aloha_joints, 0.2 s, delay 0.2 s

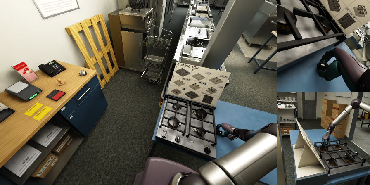R joints 44 74 1 68 -122 -42 61, 553 -314 27, 0 -1 -100, 87 49 -1, 28, tips 15 24 124, 24 66 125, 6 68 125, -9 40 61, -21 40 55. Torso joints 823. Base. Camera 17 179 886, 62 23 -75, 35 -94 0
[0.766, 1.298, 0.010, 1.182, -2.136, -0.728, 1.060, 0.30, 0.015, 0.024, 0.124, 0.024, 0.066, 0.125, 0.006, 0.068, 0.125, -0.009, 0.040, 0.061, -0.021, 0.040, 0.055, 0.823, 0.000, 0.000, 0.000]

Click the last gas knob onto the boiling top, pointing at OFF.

[0.773, 1.073, 0.043, 1.431, -2.042, -0.575, 1.152, 0.14, 0.017, 0.048, 0.117, 0.022, 0.054, 0.121, 0.005, 0.056, 0.121, -0.009, 0.041, 0.057, -0.021, 0.041, 0.052, 0.822, 0.000, 0.000, 0.000]
